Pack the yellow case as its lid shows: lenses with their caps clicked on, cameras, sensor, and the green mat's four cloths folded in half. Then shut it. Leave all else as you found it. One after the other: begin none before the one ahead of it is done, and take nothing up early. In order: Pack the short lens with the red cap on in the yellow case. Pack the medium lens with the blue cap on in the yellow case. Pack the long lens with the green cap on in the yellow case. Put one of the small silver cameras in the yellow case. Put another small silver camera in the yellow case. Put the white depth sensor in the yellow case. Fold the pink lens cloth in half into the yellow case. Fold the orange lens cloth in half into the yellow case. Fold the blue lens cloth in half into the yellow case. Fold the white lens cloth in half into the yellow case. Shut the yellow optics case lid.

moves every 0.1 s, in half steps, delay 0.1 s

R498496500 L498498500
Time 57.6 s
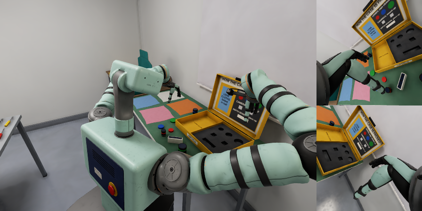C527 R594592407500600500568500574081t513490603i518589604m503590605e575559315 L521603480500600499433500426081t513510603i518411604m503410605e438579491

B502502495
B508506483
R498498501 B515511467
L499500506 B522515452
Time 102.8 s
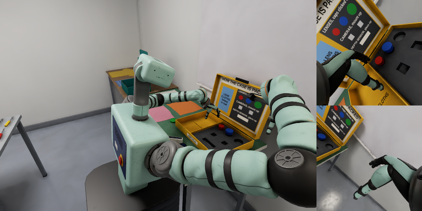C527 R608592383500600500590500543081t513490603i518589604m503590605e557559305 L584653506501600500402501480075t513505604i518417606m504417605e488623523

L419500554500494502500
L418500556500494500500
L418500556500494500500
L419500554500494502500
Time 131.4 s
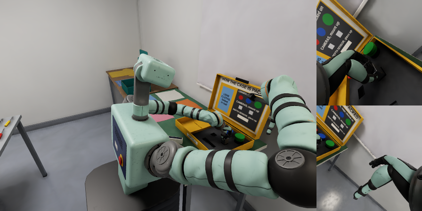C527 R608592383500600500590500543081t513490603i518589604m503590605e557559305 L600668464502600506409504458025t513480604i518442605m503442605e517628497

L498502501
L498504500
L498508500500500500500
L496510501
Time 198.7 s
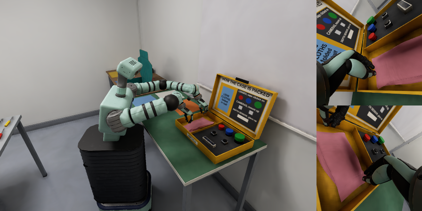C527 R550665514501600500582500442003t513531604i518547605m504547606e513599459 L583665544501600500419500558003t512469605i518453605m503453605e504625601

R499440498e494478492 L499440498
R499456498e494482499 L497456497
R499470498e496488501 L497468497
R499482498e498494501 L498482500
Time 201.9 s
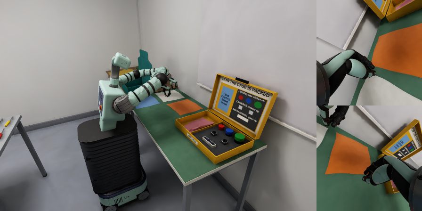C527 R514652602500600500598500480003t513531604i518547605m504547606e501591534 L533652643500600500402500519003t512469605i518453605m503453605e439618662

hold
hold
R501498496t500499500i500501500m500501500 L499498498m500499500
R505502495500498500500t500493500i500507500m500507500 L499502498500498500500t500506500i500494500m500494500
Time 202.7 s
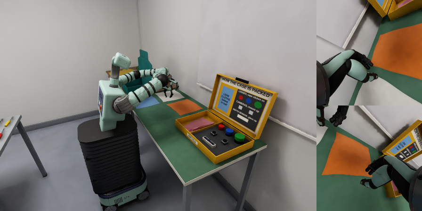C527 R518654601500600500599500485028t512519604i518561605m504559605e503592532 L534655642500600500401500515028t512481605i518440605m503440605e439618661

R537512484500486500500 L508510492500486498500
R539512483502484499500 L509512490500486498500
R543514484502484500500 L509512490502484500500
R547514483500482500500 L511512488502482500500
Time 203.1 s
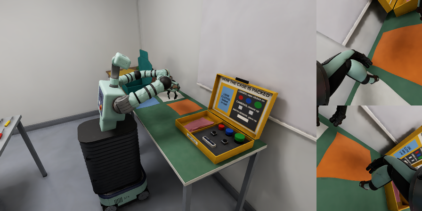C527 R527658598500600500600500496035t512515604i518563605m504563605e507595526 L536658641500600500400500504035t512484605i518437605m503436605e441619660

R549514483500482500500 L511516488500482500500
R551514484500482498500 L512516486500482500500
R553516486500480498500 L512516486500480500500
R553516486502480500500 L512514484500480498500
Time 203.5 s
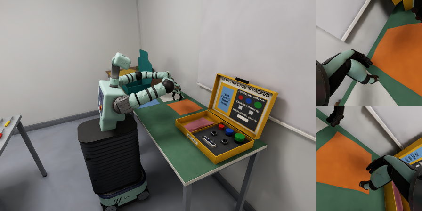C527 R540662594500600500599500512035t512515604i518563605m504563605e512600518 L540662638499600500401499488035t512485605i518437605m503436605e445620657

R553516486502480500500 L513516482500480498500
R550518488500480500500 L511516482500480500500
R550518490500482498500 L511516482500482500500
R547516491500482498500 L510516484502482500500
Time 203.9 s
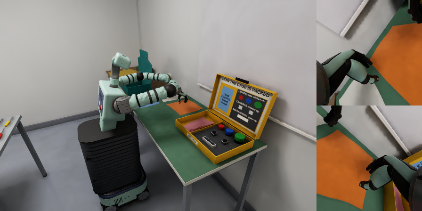C527 R552667592500600500596500526035t512515604i518563605m504563605e515606513 L543667635500600500404500473035t512485605i518437605m503436605e449621653

R543516492502482500500 L510516484502484499500
R539518493502484500500 L508516483500484498500
R536516494500486498500 L508516483500486500500
R532516495500488498500 L508516485500488500500
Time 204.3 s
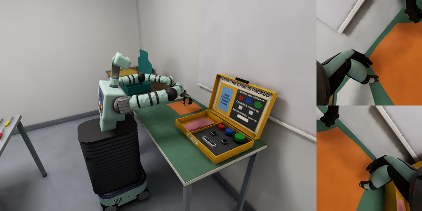C527 R560671591500600500593501537035t512515604i518563605m504563605e516610512 L545670632500600500407500463035t512485605i518437605m503436605e452622649

R526516496502490500500 L505516487500490500500
R519514496500492498500 L504516491500492500500
R511514497500494498500 L502514492500494500500
R507516498 L499514496500496498500
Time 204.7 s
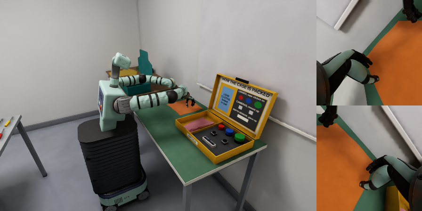C527 R566675590500600500590500544035t512515604i518563605m504563605e517615512 L547675629499600500410499456035t512485605i518437605m503436605e455624645

R502522500500498500500 L499522498
R498528500 L499528498500500500500
R496526499 L496526499
R497520497 L496520499
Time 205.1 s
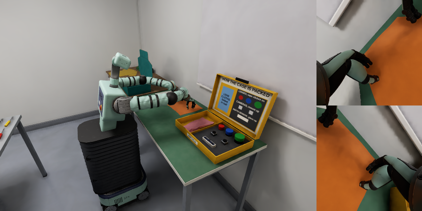C527 R567680590500600500589500545035t512515604i518563605m504563605e516618513 L547680629500600500411500455035t512485605i518437605m503436605e456627644

R499514498 L497514497
R498510500 L496510499
R496508499 L498508500e506502491
R496506499 L498506500
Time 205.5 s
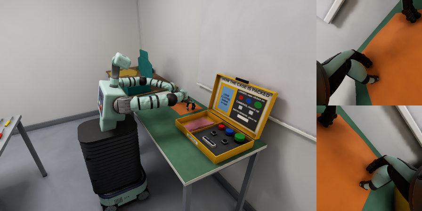C527 R567684590500600500589500545035t512515604i518563605m504563605e516620513 L547684629500600500411500455035t512485605i518437605m503436605e455629644

L498502500
hold
Rm499500500
hold
Rt501503500i500497500m500498500 Lt501496500i500503500m500503500
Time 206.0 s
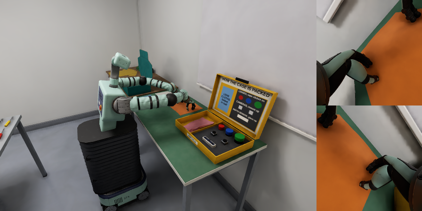C527 R567684590500600500589500545035t512515604i518563605m503563605e516621513 L547685629500600500411500455035t512484605i518437605m503436605e456629643

Rt501505500i500495500m500495500 L498502500500500502500t501493500i500505500m500505500
L498502500499500504500m500505500
Ri500494500m500495500 Lt500493500i500505500m500501500
Rt500505500i500499500m500495500 Lt500494500i500505500
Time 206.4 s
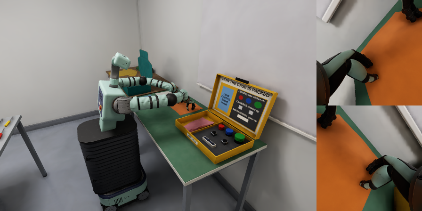C527 R567684590500600500589500545032t512517605i518563606m503560605e516621513 L547685629498600500411498455028t513479605i518441605m503437606e456629643

Rt500505500m500495500 Lt500495500i500505500
Rt500505500m500494500 Lt500494500i500502500
R497504497t500506500m500499500 Lt500494499
Rt500506500 Lt500494499
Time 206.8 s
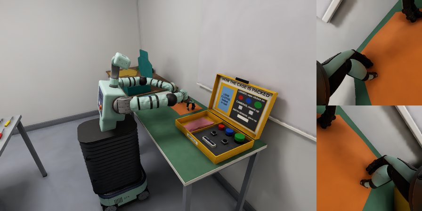C527 R567684590501600500589499545027t512521605i518562606m503559606e516621513 L547685629499600500411499455022t513474605i518441606m503437606e456629643

Rt500506500 Lt500494499
Rt500507500
Rt500508499 Lt500497500
Rt500507498i500496499m500497499 Lt500497500
Rt501511497i500492499m500495499
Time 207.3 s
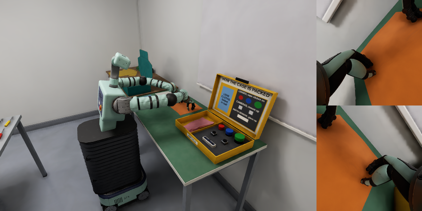C527 R566684590500600500589500545024t512524606i518562606m503559606e516621513 L547685629499600500411499455016t513468604i518441606m503437606e456629643

Rt501516495i500490498m500494498 Lt500497500
Lt500497500
Rm500497499 Lt500497500
Lt500497500
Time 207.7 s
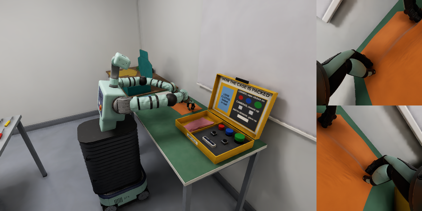C527 R567685590500600500589500545005t513536602i518553604m503554604e516621514 L547685629499600500411499455012t513464604i518441606m503438606e456629643

Rm500498500 Lt500496500
Ri500498500 Li500503500m500501500
Lt500496498i500506498m500503499
L496502499t501491497i499511498m500506499
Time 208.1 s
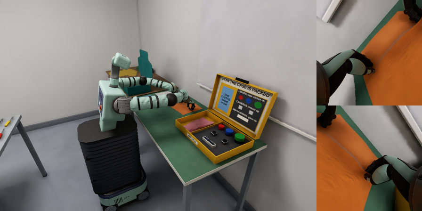C527 R567685590500600500589500545002t513538601i518552604m503553604e516621513 L547685629499600500411499455008t513461605i518441606m503438605e456629643

Rt501503499i500497499m500498500 L496496499t501489496i499513497m500507499
L496488499
Rm500498500 L498480500500500498500t501493497i500508498m500503499
L498482500501502496500t501492497i500508498m500502500
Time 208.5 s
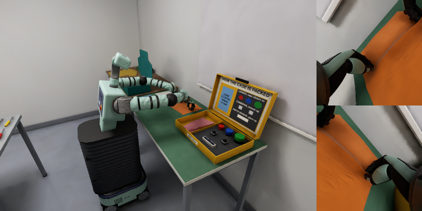C527 R567685590500600500589500545001t513539601i518551604m503553604e516621513 L547683629498600500411498455000t513454603i517448605m503446604e456628643

L498488500
Lt501493497
Lt502496497i499508498m500501500
R499496498500500500500 Lt502497497i499509497
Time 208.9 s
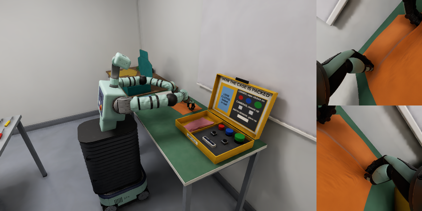C527 R567685590500600500589500545001t514539601i518551604m503553604e516621513 L547682629500600500410500456000t512454602i518448605m503447604e456627644

hold
hold
R496498499m500498500 Lt501495497i500506498
L496496499
Lt501497498i500505499
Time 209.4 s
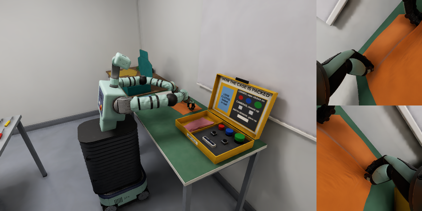C527 R567684590500600500589500545000t514539601i518551604m503551604e516621513 L547682629500600500410500456000t512456602i518450605m503447604e456627644

Rt500503499 Lt500504501i500501500m500498500
L498498500t500508502i500498501m500496501
L498500500t500518503i500490501m500492501
Lt500526502i500484501m500489501
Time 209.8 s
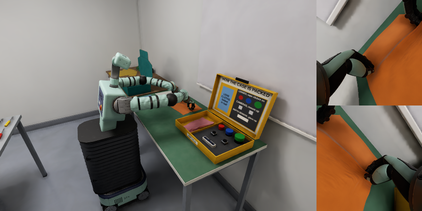C527 R567684590500600500589500545000t513539601i518551604m503551604e516621513 L547682629500600500410500456003t512462603i518449606m503445605e456627644

Lt500524501i500486500m500490500
hold
Lt501507500
Li500500499
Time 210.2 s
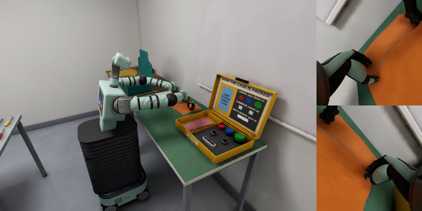C527 R567684590500600500589500545000t513539601i518551604m503551604e516621513 L547682629500600500410500456041t512487605i518433606m503434605e456627644

hold
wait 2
L496500499
L496504499
L498506500
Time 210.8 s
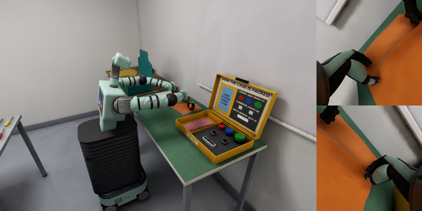C527 R567684590500600500589500545000t513539601i518551604m503551604e516621513 L547682629500600500410500456042t513489605i518434605m503433605e456627644

L498508500
L496508499
L496506499
L498502500
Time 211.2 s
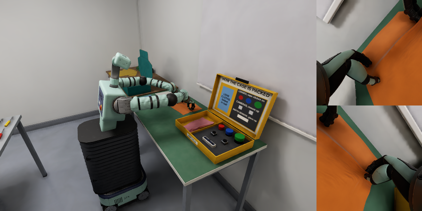C527 R567684590500600500589500545000t513539601i518551604m503551604e516621513 L547685630500600500410500456042t513488605i518434605m503433605e456629644

Lt500499499
hold
hold
Li500501500m500501500
L496502499t500495500i500505500m500504500
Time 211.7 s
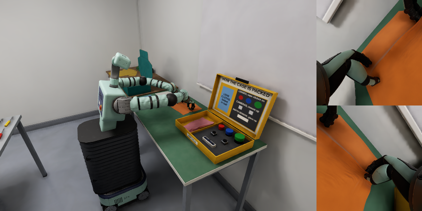C527 R567684590500600500589500545000t513539601i518551604m503551604e516621513 L547685630500600500410500456043t513489604i518434605m503434605e456629643

hold
Lm500504500
Lt500495500i500504500m500504500
Li500504500m500504500
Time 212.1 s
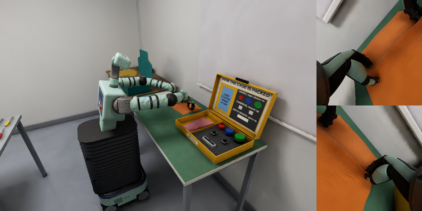C527 R567684590500600500589500545000t513539601i518551604m503551604e516621513 L547685629500600500410500456038t513488604i518437605m503437605e456629643

Lt500495500i500504500m500505500
Lt500495500i500505500m500505500
Lt500495500m500505500
Lt500494500i500503500m500505500
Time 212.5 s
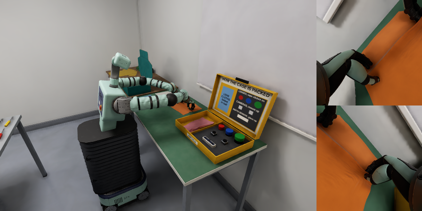C527 R567684590500600500589500545000t513539601i518551604m503551604e516621513 L547685630500600500410500456033t513486605i518438606m503443605e456629643

Li500501500m500505500
Lt500494500m500505500
L498504500t500494500m500505500
Lt500498499m500505500
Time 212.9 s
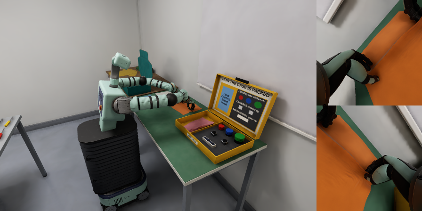C527 R567684590500600500589500545000t513539601i518551604m503551604e516621513 L547685630500600500410500456030t513485605i518438606m503448605e456629643

Lm500505500
Lt500498500m500505500
Lt500499500m500505500
Lt500498500i500502500m500501500
Lt500492499i500506499m500503499
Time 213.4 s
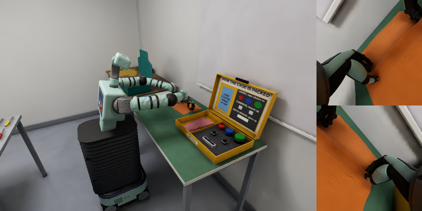C527 R567684590500600500589500545000t513539601i518551604m503551604e516621513 L548685630500600500410500456026t513484605i518439606m503452606e456629643

Lt501488498i500508498m501504498
Lt501488498i500508498m501505498
Li500505499m500505498
Lt500495499i500503500m500505499
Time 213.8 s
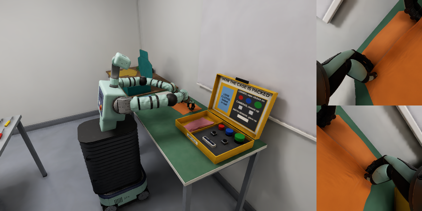C527 R567684590500600500589500545000t513539601i518551604m503551604e516621513 L548685630500600500410500456011t513474603i518447604m504454605e456629643

Li500503500m500505499
Lt500496499
Lt500496499i500503499m500504499
Lm500504499
hold
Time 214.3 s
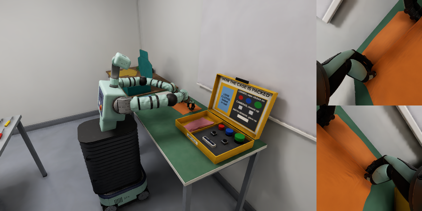C527 R567684590500600500589500545000t513539601i518551604m503551604e516621513 L548685630500600500410500456005t513471603i518450604m504458604e456629643

Lt501496500i500502500m500503500
hold
Lt501496499i500503500m500503500
Lt500495498m500504499
L496502499i500504499
Lt500494499
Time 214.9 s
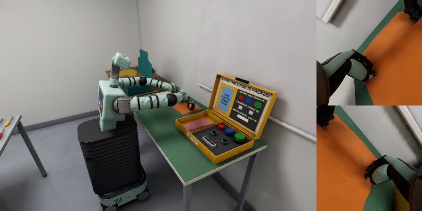C527 R567684590500600500589500545000t513539601i518551604m503551604e516621513 L547685629500600500410500456002t513471603i518452604m503461604e456629643

hold
Lm501503499
Lt500493498i499504499m501504499
hold
hold
Lm500504499
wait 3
R498494500 L496500499i500504499
R498490500 L496496499
R497482497 L496486499m501504499
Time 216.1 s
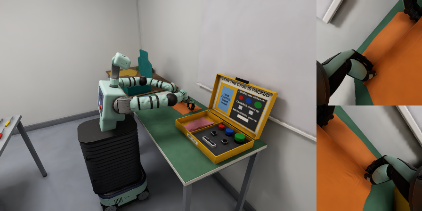C527 R567684590500600500589500545000t513539601i518551604m503551604e516621513 L547685629500600500410500456001t513471604i517453604m503462605e456629643

R497476497 L496476499t500492498m501504498
R498468500 L496466499i500503499
R496462499t501503499 L496462499
R497458497 L496458499
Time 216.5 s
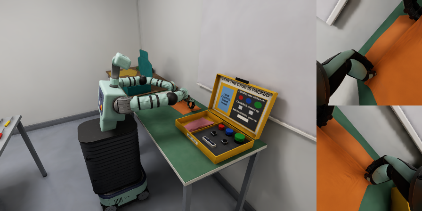C527 R567680590500600500589500545000t513539601i518551604m503551604e516618513 L547681629500600500410500456000t513470604i517455604m504461606e456627644

R499456498 L498456500
R498456500i500497499 L498454500
R498456500t500503499 L496456499
R496456499 L496456499
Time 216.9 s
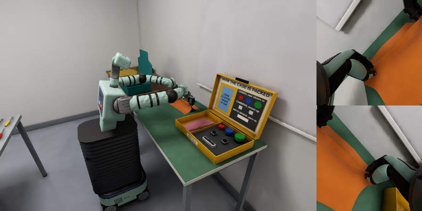C527 R567671590500600500589500545000t514539601i518551604m503550604e516613512 L547672629500600500410500456000t514470604i518455604m504461606e455623645

R496454499 L498454500
R497456497 L498454500
R499456498 L496456499t500492498
R499458498 L496458499
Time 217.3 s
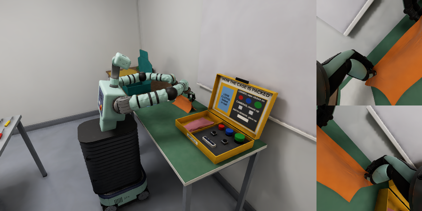C527 R567662590500600500589500545000t513539601i518551604m503550604e516608511 L548662630500600500410500456000t514470604i518454604m504461606e455618645

R498460500 L498458500
R496468499 L496466499e504482493
R496474499 L496472499i500504499
R499480498 L498480500
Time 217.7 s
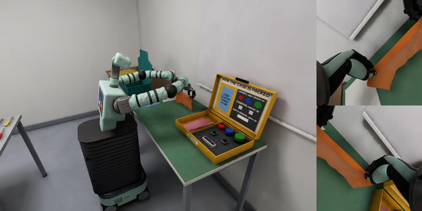C527 R567654590500600500589500545000t513539601i518551604m503550604e515603511 L547654630500600500410500456000t515469604i518454604m504461606e455614645

R499488498 L498488500
Lt499492497
hold
R496496499 L496496499
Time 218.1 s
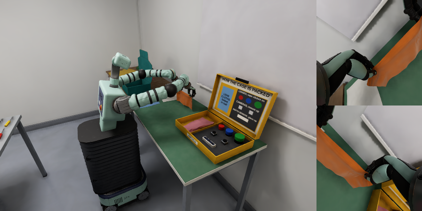C527 R567652590500600500589500545000t513539601i518551604m503550604e515602511 L547652629500600500410500456000t515469604i518454605m504462605e455612644

hold
hold
hold
hold
